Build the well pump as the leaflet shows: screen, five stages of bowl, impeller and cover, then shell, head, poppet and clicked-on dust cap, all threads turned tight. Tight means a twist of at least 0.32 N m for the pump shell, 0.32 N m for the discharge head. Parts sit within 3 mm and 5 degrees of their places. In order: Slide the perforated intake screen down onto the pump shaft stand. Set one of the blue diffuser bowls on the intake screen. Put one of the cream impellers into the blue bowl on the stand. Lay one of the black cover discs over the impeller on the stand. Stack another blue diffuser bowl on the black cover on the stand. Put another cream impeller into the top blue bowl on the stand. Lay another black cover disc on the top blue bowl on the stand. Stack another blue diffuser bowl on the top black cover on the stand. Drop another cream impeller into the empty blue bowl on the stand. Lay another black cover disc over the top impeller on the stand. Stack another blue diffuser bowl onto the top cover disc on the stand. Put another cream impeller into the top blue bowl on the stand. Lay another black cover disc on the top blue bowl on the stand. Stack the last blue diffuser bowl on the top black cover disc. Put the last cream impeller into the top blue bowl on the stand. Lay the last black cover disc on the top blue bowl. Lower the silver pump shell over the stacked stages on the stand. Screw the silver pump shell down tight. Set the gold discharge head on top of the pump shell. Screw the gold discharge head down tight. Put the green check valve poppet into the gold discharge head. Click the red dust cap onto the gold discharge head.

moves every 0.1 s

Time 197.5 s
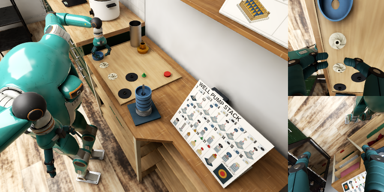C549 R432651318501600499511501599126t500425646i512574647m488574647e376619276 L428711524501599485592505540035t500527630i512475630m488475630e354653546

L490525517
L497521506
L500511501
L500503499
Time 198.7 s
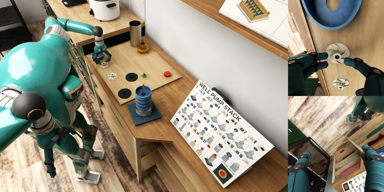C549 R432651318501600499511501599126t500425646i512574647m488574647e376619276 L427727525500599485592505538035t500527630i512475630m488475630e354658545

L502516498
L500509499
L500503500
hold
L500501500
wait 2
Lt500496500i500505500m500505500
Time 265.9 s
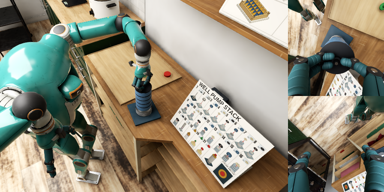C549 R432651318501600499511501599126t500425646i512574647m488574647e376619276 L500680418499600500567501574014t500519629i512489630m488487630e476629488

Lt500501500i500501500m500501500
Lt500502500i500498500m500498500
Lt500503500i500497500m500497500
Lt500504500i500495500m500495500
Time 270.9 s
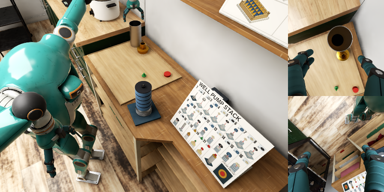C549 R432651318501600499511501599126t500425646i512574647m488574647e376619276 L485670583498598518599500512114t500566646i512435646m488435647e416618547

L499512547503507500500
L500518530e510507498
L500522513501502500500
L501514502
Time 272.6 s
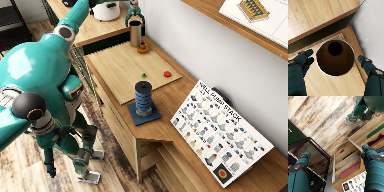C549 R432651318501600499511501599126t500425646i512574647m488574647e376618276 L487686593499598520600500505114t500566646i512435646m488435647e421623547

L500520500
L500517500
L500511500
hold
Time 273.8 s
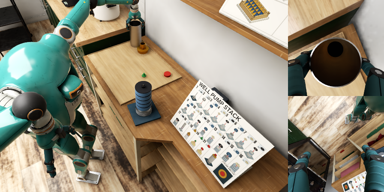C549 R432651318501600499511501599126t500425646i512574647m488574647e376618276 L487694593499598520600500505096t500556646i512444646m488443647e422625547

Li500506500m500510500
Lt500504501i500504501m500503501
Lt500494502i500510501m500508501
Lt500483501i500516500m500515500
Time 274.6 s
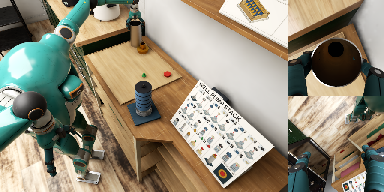C549 R432651318501600499511501599126t500425646i512574647m488574647e376618276 L487693593499598520600501504087t500554646i512450647m488450647e422624547

L498469496501501500500
L497461490501503500500
L495463477500507500500
L492471461500511500500
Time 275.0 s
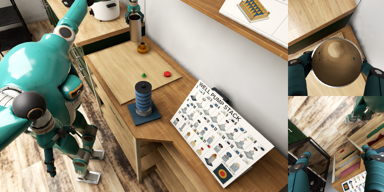C549 R432651318501600499511501599126t500425646i512574647m488574647e376618276 L486679588500598521600500499087t500554646i512451647m488450647e417619547

L489478450500515500500
L488480447500516500500
L488480446499516500500
L489480446499517500500e477491498
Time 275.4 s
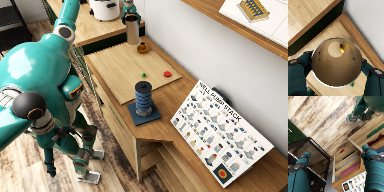C549 R432651318501600499511501599126t500425646i512574647m488574647e376618276 L481672570504598521598500480087t500554646i512451647m488450647e404610547

L490481447499517500500
L490481447499516500500
L489480446500516500500
L489480446500516500500
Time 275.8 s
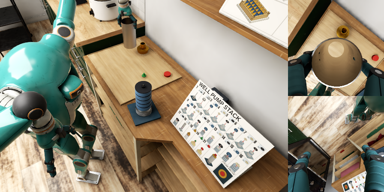C549 R432651318501600499511501599126t500425646i512574647m488574647e376619276 L477665547509598519590500457087t500554646i512451647m488450647e397608546

L492480446499517500500
L495479446499517500500
L500480446499517500500
L504479446499517500500
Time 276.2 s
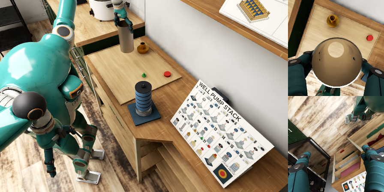C549 R432651318501600499511501599126t500425646i512574647m488574647e376619276 L473657522514598516575500433087t500554646i512451647m488450647e399608546

L507479446499517501500
L511480447500517500500
L514481448500517500500
L517480449499516500500e557510487
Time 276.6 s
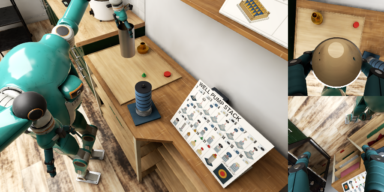C549 R432651318501600499511501599126t500425646i512574647m488574647e376619276 L477649499517598512555501417087t500554646i512451647m488450647e420614545

L519480450499516500500e557505479
L520480450500516500500e554499473
L520481450500516500500e545490470
L520480450500516500500e535480468
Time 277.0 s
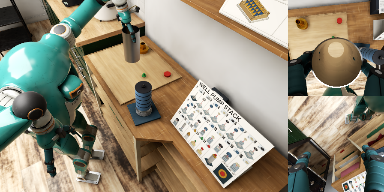C549 R432651318501600499511501599126t500425646i512574647m488574647e376618276 L486641478520598507534500406087t500554646i512451647m488450647e442613534

L519482450500516500500e529479468
L518480451499516499500e524477466
L516483451500514499500e522478464
L515487452500511499500e521483464
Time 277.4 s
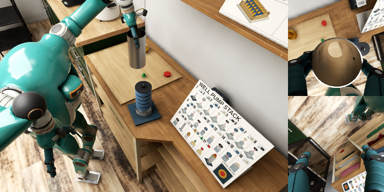C549 R432651318501600499511501599126t500425646i512574647m488574647e376618276 L494635456520598503512501401087t500554646i512451647m488450647e454604518

L513490452499509499500e521489463
L511493454499508500500e520494464
L508494456500506500500e517494464
L506499458500504500500e516497464
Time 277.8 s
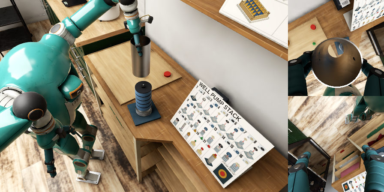C549 R432651318500600499511501599126t500425646i512574647m488574647e376619276 L499633436520598501500501400087t500554646i512451647m488450647e462601502

L505498461e512496466
L503499465e509497470
L502501472e507499476
L501500481e504499484
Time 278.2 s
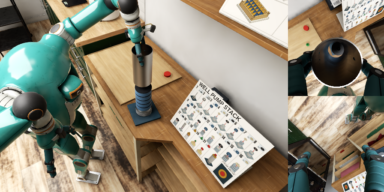C549 R432651318501600499511501599126t500425646i512574647m488574647e376619276 L500634422520598500499500400087t500554646i512451647m488450647e466600489

L500498489e501498491
L500497496e500498496
Le499498499
L499498500
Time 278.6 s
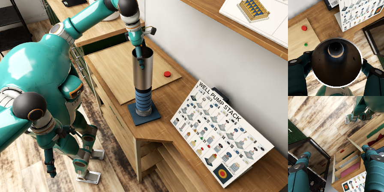C549 R432651318501600499511501599126t500425646i512574647m488574647e376619276 L501635418521598500499500400087t500554646i512451647m488450647e467600486

hold
hold
hold
hold
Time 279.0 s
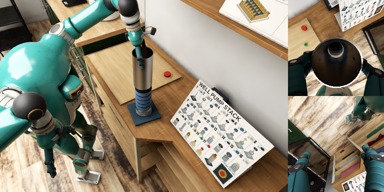C549 R432651318501600499511501599126t500425646i512574647m488574647e376619276 L500634418521598500499500400087t500554646i512451647m488450647e467600486

L500500504499501500500
L501504507498500500500
L501507508496500500500
L500507507496500500500
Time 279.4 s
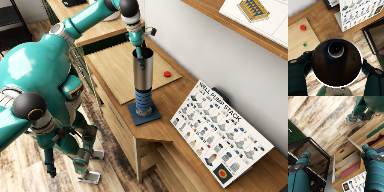C549 R432651318501600499511501599126t500425646i512574647m488574647e376619276 L501637420521598497498497400087t500554646i512451647m488450647e467602490

L500506506497500500500
L499505504497500500500
L499503502
L499501500
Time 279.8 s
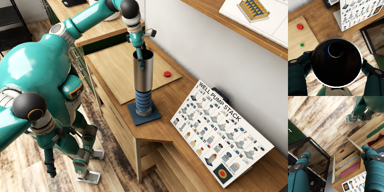C549 R432651318501600499511501599126t500425646i512574647m488574647e376619276 L501641422520598493498493400087t500554646i512451647m488450647e467604494

L499499497500499500500
L499499495500497500500
L499499495500494500500
L499500497501491500500
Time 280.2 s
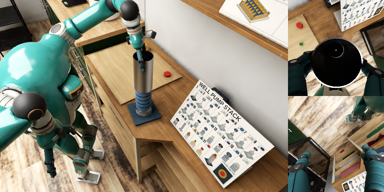C549 R432651318501600499511501599126t500425646i512574647m488574647e376619276 L501641421521598494501493400087t500554646i512451647m488450647e467604492

L499502497503488501500
L499504496503486501500
L499507496503485501500
L500510498503485501500
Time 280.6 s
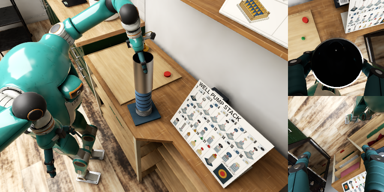C549 R432651318501600499511501599126t500425646i512574647m488574647e376618276 L501642419521598501520497402087t500555646i512451646m488451647e468602487

L500510499502490501500t500475499i500520498m500520499
hold
hold
hold
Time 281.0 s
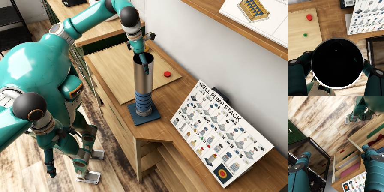C549 R432651318500600499511501599126t500425646i512574647m488574647e376618276 L501643418520598506530500405087t500555645i512452646m488451646e468602484

L499505501
L499503502499498501500
L499503501499492500500
L499503501499486500500
L499503501500489500500
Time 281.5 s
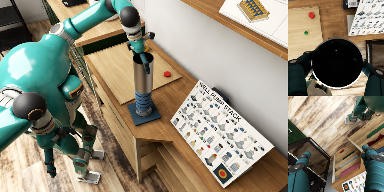C549 R432651318501600499511501599126t500425646i512574647m488574647e376619276 L501642419519598508540499408087t500555645i512452646m488451646e468601484

hold
hold
hold
L499502501499499501500
L499502501499492501500
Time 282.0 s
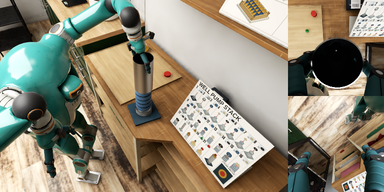C549 R432651318501600499511501599126t500425646i512574647m488574647e376619276 L501642419519598509544500410087t500555645i512452646m488451646e468601483

L499503500500486500500
L499503500500489500500
hold
L500502501
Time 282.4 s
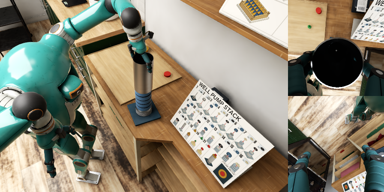C549 R432651318501600499511501599126t500425646i512574647m488574647e376619276 L501643419517598512556500417087t500555645i512452646m488451646e468601481

hold
hold
hold
L499502500500501500500
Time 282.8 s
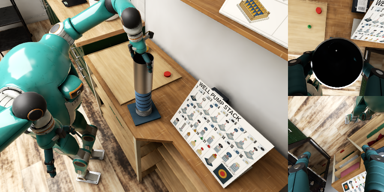C549 R432651318501600499511501599126t500425646i512574647m488574647e376619276 L501643419517598511556500417087t500555645i512452646m488451646e468601481

L499502500500508500500
L499502500500514500500
L500500501499511499500
hold
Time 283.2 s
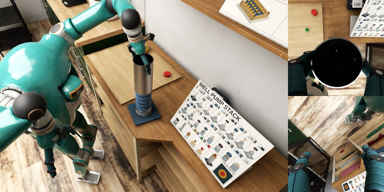C549 R432651318501600499511501599126t500425646i512574647m488574647e376619276 L501644419519598509544500410087t500555645i512452646m488451647e469602483

hold
hold
L500504499500496500500
L500511500500491500500e501501498
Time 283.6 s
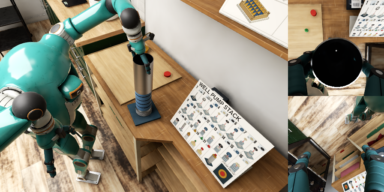C549 R432651318501600499511501599126t500425646i512574647m488574647e376619276 L501644419519598509546499411087t500555645i512452646m488451647e469602484

L499518500500488500500e502503498
L499520499500486500500e504506495
L499522499500485500500e505508494
L500522499500485500500e504507495
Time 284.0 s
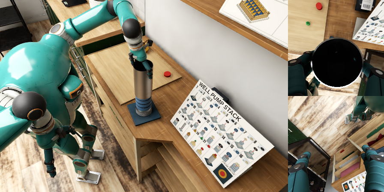C549 R432651318501600499511501599126t500425646i512574647m488574647e376619276 L500654419516598513563500422087t500555645i512451646m488451647e470605482

L500518499500487500500
L499514500500489500500
L499506500500494500500
hold
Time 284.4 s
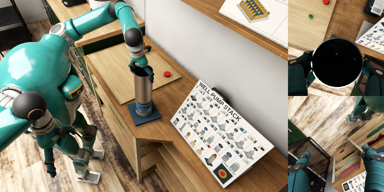C549 R432651318501600499511501599126t500425646i512574647m488574647e376619276 L501661419514598515574500433087t500555645i512451646m488451647e471607481

hold
hold
hold
L500503500498495501500
L500509500497491503500
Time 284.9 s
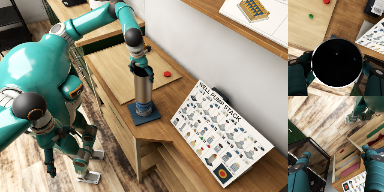C549 R432651318501600499511501599126t500425646i512574647m488574647e376619276 L501661419513598515576499435087t500555645i512451646m488451647e471608481

L500514500496488504500
L500515500495486504500
L500515501494485503500
L500515501493485503500
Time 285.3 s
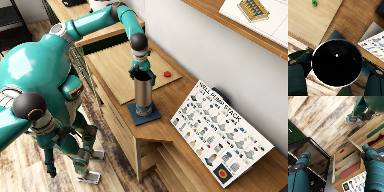C549 R432651318501600499511501599126t500425646i512574647m488574647e376619276 L501669419505599510587500451087t500555645i512451646m488451647e473613483

L500515501493485503500
L500517501493485503500
L500517501494485502500
L500514501496485501500
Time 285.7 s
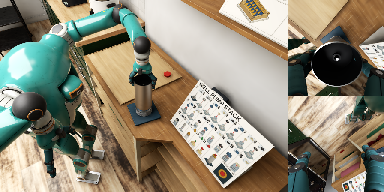C549 R432651318501600499511501599126t500425646i512574647m488574647e376619276 L500677418500600502596500471087t500555645i512451646m488451647e474617487

L500511501498488500500
L500508501499492500500
L500505502
hold
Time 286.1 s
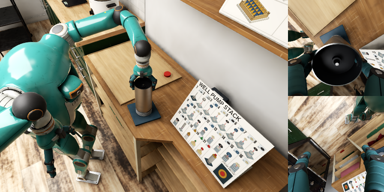C549 R432651318501600499511501599126t500425646i512574647m488574647e376619276 L500681418499600500599501484084t500553646i512453646m488452647e474619488

L499499503500500499500t500473499i500522499m500521498
hold
hold
L500500503500522499500t500472498
L500500503500544499500
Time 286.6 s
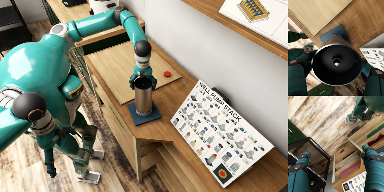C549 R432651318501600499511501599126t500425646i512574647m488574647e376619276 L500681418499600500598501481087t500555646i512451646m488451647e474620488

L501500503500553498500
L501500503500555498500e500503502
L502500502500556498500
L502500502500556498500
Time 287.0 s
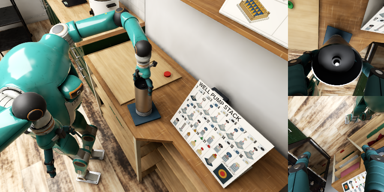C549 R432651318501600499511501599126t500425646i512574647m488574647e376618276 L501681418499600500549501413087t500555646i512452646m488451647e474622488

L502500502500555498500
L502500501499555499500
L502500501499555499500
L502500500499555499500
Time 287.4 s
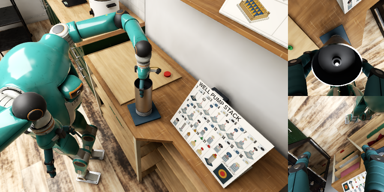C549 R432651318501600499511501599126t500425646i512574647m488574647e376618276 L501681418500600501472501404087t500555645i512452646m488451647e475624487

L502500500499555500500e501503501
L501500499499555500500
L501500499500555500500
L500500499500555500500
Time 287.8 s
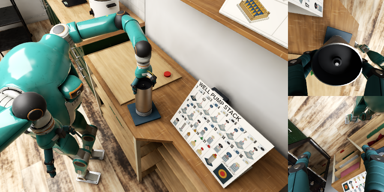C549 R432651318501600499511501599126t500425646i512574647m488574647e376619276 L501681418500600500417500444087t500555645i512452646m488451647e475626487

L500500499500555500500
L499500499500555500500
L499500499500555500500e500502499
L499500499500555500500
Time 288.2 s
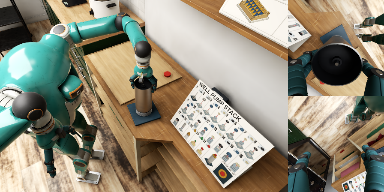C549 R432651318501600499511501599126t500425646i512574647m488574647e376619276 L501681417500600500405500531087t500555645i512451646m488451647e476628487

L498500499500554500500
L498500499500551500500
L498500499501539500500
L498500499501524500500
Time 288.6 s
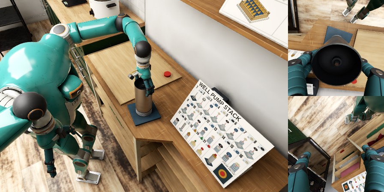C549 R432651318501600499511501599126t500425646i512574647m488574647e376618276 L501681417500600500447500585087t500554645i512451646m488451647e476629487

L498500500500511500500
hold
hold
L499502499t500479500i500518499m500518499
Lt500493500i500506500m500506500
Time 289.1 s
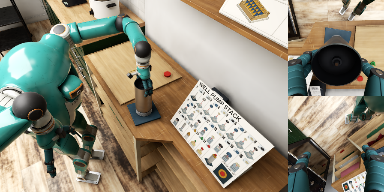C549 R432651318501600499511501599126t500425646i512574647m488574647e376618276 L501681417500600500456500590087t500555645i512451646m488451647e476629487

Lt500501500i500499500m500499500
Lt500502500i500498500m500498500
Lt500503500i500497500m500497500
L499501500t500503500i500496500m500496500
Lt500506500i500492500m500493500
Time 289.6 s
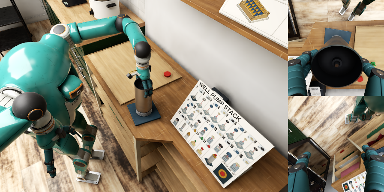C549 R432651318501600499511501599126t500425646i512574647m488574647e376618276 L501682417500600500456500590093t500558645i512448646m488448647e476630487

Lt500503500
Lt500501500
hold
hold
hold
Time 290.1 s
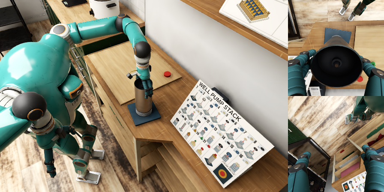C549 R432651318501600499511501599126t500425646i512574647m488574647e376618276 L500681417500600500456500590102t500560645i512441646m488442647e476629487

L500500500500496500500
L500500501500477500500
L501500502500457500500
L500499502500446500500e499493502
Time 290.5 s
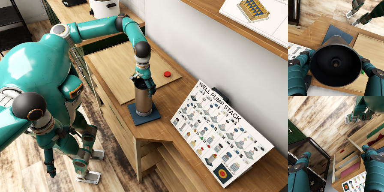C549 R432651318501600499511501599126t500425646i512574647m488574647e376618276 L501682418500600500423500563102t500560645i512441646m488442647e476629487

L500499502500444500500
L500500501500444500500
L500500500499444501500
L500499500499443500500
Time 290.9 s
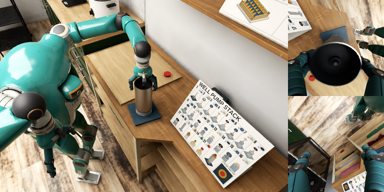C549 R432651318501600499511501599126t500425646i512574647m488574647e376619276 L501681418500600500401500486102t500560645i512441646m488442647e475627488

L500499500500444500500
L500500499500444500500
L500500499499444500500e499493500
L500500500499443500500
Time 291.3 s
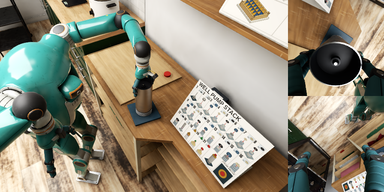C549 R432651318501600499511501599126t500425646i512574647m488574647e376619276 L501681418501600500444500417102t500561645i512441646m488442647e475625488

L500499500500444501500
L500500500500444501500
L501500500500444500500
L501500501500444500500
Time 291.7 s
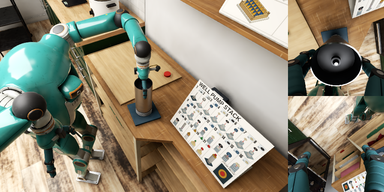C549 R432651318501600499511501599126t500425646i512574647m488574647e376619276 L501681418500600500523500403102t500561645i512441646m488442647e475623487

L500499500499444500500
L500499500499444500500e498492500
L500500500500443500500
L501500500500444501500
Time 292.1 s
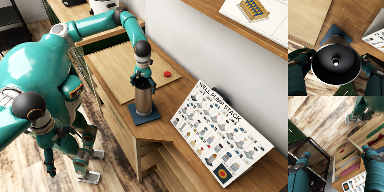C549 R432651318501600499511501599126t500425646i512574647m488574647e376618276 L501681418500600500587500451102t500560645i512441646m488442647e474620487

L500500500499445501500
L500499500499444500500
L500499501500443500500
L500500501500444501500e498491498
